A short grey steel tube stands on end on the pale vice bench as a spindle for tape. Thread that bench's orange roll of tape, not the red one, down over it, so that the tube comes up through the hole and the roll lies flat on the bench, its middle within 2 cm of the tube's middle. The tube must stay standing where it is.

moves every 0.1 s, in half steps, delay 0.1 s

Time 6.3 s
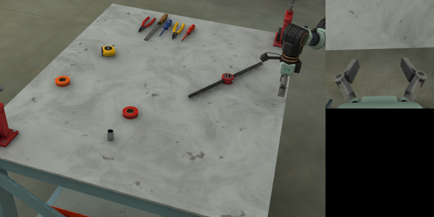C537 R629734594500600500530500595096e682698645

hold
B502500500
B507501500
B513502500
B520503500
B528504500
B535505500
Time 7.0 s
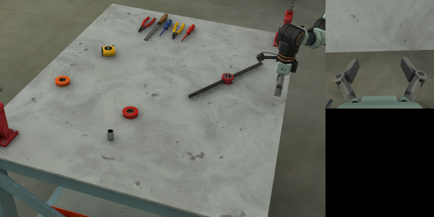C537 R624734595500600500530500595096e677698645

B541505500
B546506501
B552507501
B557508501
B562508500
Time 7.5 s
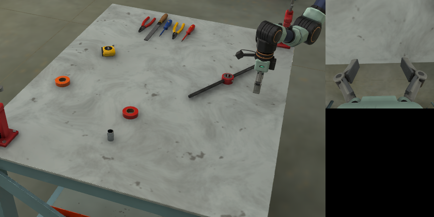C537 R603734598500600500530500595096e656698649

B566509500
B568509500
B572510501
B573510501
B574510501
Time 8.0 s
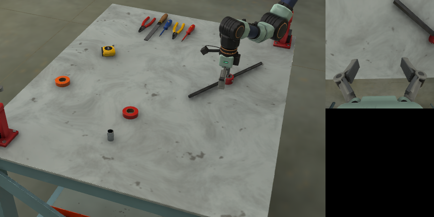C537 R569734604500600500530500595096e622698655

B576510500
B578511500
B576511500
B574510501
B574510501
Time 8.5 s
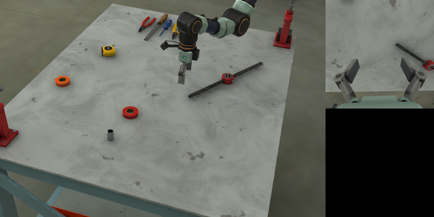C537 R531734611500600500530500595096e583698662

B571509501
B569509500
B563508500
B560508500
B554508501
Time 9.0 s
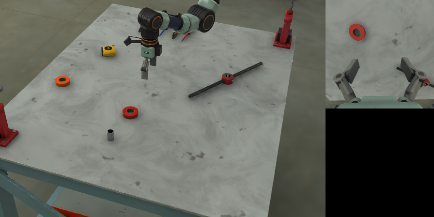C537 R495734617500600500530500596096e548698668

B550507501
B544506500
B538505500
B532504500
B525503500
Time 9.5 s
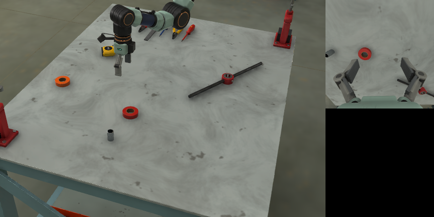C537 R470734621500600500530500596096e523698672

B518503500
B511502500
hold
hold
hold
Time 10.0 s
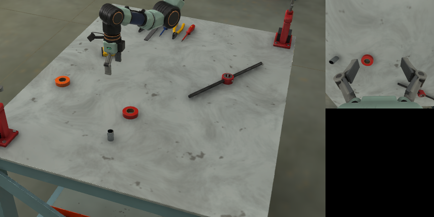C537 R462734622500600500530500596096e515698673

hold
R498500501
R489500506499496503500
R475498515500492506500
R458494531500484513500
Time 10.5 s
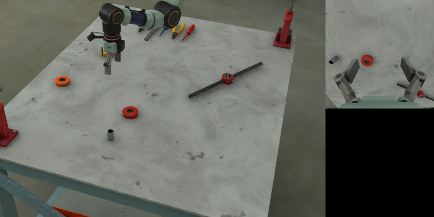C537 R461734623499600499528501596096e515698673

R442492541500478517500
R428492548499474522500
R419490547500472523500
R418490549500470525500
R422490550500472525500
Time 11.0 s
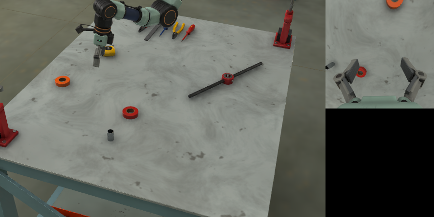C537 R444732634483598497506504600096e512699679

R421488554498470526500
R418486556498470526500
R415488555498470526500
R421490548500472525500
R427492546500474523500
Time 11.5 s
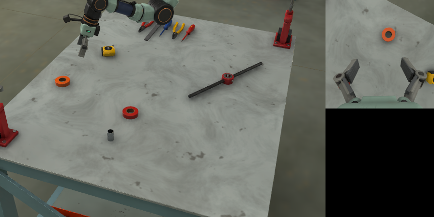C537 R421729648462592488476503597096e507701689

R436492541499476522500
R452492531500482517500
R469494519499488511500
R486496509
R495498504499498503500
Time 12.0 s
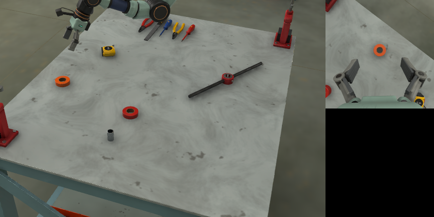C537 R410727655454587481462500593096e504700693

hold
hold
hold
R500508500e500508500
R500522500e500522500
R500538500e500536500
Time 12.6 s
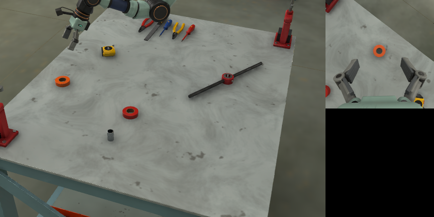C537 R410728655454587481462500593096e505701693

R500548500e502544499
R500554500e503546501
R502552499e503546501
R500544500e502544499
R500540500e500542500
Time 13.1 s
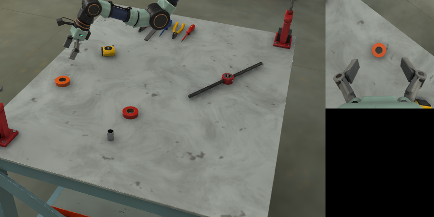C537 R410740655454587481462500593096e505711694

R500540500e500542500
R500542500e500542500
R500544500e500544500
R500544500e500544500
R500542500e500544500
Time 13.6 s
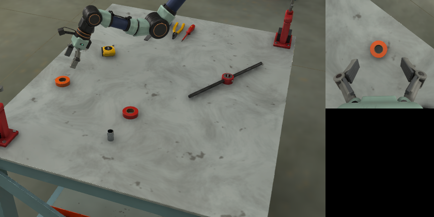C537 R410751655454587481462500593096e505722694

R500532500e497540499
R500516500e497528499
hold
hold
hold
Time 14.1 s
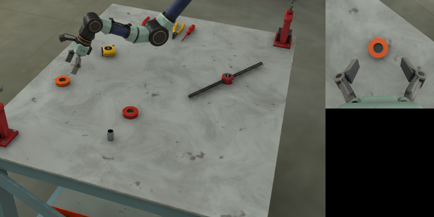C537 R410757655454587481462500593096e505731693

hold
R499504498
R494510496
R491518492501500502500
R483530489499498504500
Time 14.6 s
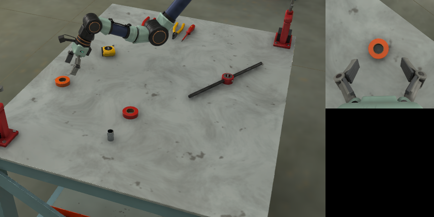C537 R409758655454587481462500593096e505730693

R478540484498498505500
R475544483
R475546483499500503500
R482538489
R486524496
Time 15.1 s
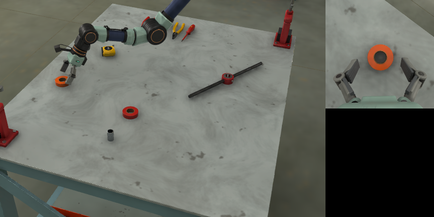C537 R404769651452585480461500592096e502728692

R494512500
hold
R500500500
R500500500501500502460
R500500500501500502460
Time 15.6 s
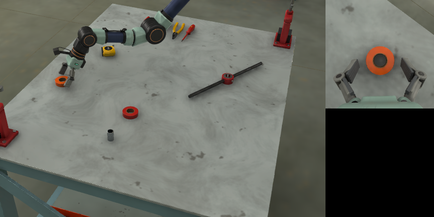C537 R402771651451585480461500592096e501727691

R500500500500500500460
R500500500500500500460
R500500500500500500460
R502502499500500500490
R500498500500500500490
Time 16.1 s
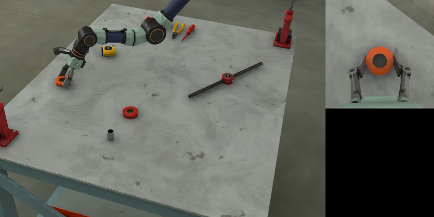C537 R402771651451585480461500592065e502727691

R497486499500500500490
R497470499
R499448496
R501436497
R499442498
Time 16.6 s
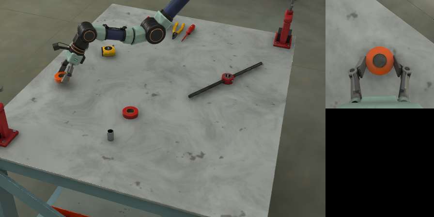C537 R402764650451585480461500592065e501727691

R500456500
R500478500
hold
hold
R508496487500498500500
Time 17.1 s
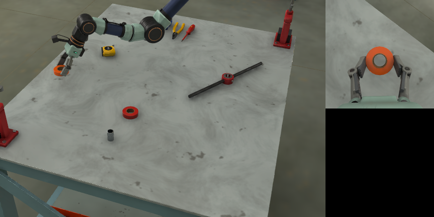C537 R402756650451585480461500592065e500725690

R517492471500494500500
R535488448500490500500
R546486431500486500500
R557486415500482500500
R560488410500482500500
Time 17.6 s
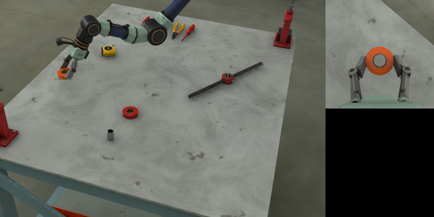C537 R412753636453585475453499588065e504727685

R562488405499480498500
R562488403499480498500
R562490403500480500500
R566494403500480500500
R566496408497480499500
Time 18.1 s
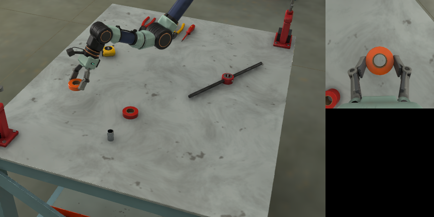C537 R426751614457585469440499580065e508726677

R562492409497480499500
R562494409500480500500
R566496408500480500500
R567498407497480499500
R569500406497480499500
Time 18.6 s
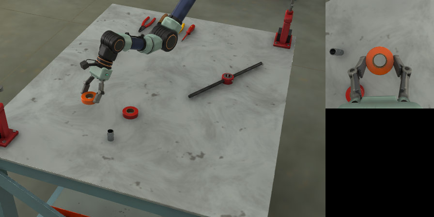C537 R443750590464585462427499568065e513723668

R566502403500482500500
R563504406500482500500
R558500410498482501500
R549496426498484501500
R537496443499486498500
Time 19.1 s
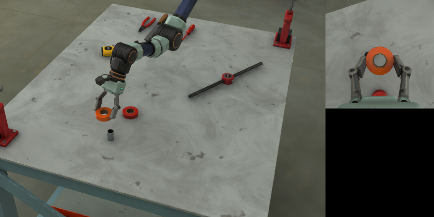C537 R459750566470585456417499555065e518716656

R526498459499490498500
R514500480
hold
hold
R498500501
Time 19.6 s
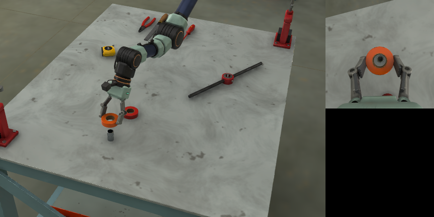C537 R464750559473585454414500551065e519711651

R497502499
R498512501
R498524501
R498536501
R496540501
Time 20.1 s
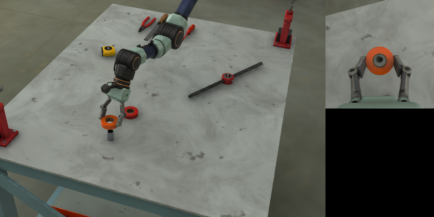C537 R464753559473585454414500551065e519711651

R498536501
R498530501
R500524500
R500524500
R502526499
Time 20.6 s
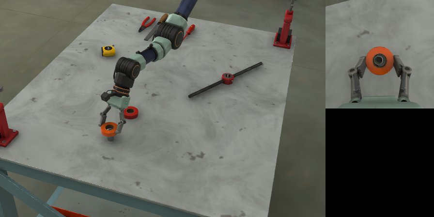C537 R464761559473585454414500551065e519712651

R502526499
R502528499
R502530499
R502528499
R500524500
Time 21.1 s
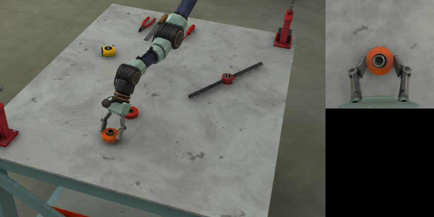C537 R464769559473585454414500551065e519711651

R500514500
hold
R501504502500500500500
hold
R501504502500500500522
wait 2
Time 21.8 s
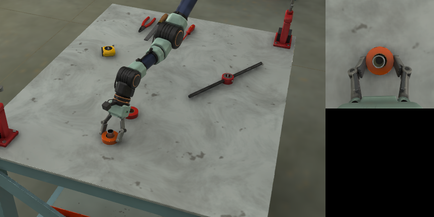C537 R464771559473585454414500551065e519711651

hold
hold
hold
R500496500500500500510
R500484500
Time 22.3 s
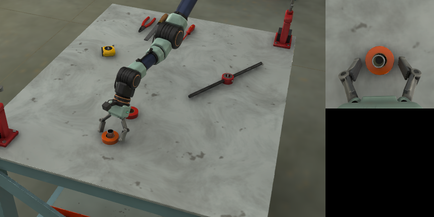C537 R464771559473585454414500551087e519711651

R501466502
R504440505
R508420512
R515408520
R517412526
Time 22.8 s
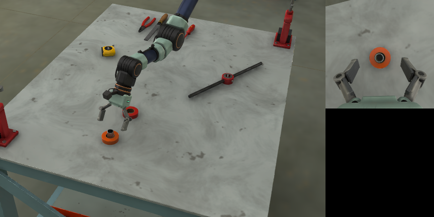C537 R466755562473584454414500551096e521716654

R517430524
R510450516
R507476508
hold
hold
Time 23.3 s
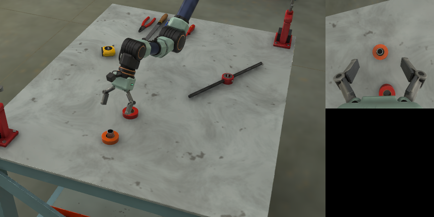C537 R468744565473585454414500551096e522718655

hold
hold
hold
hold
hold
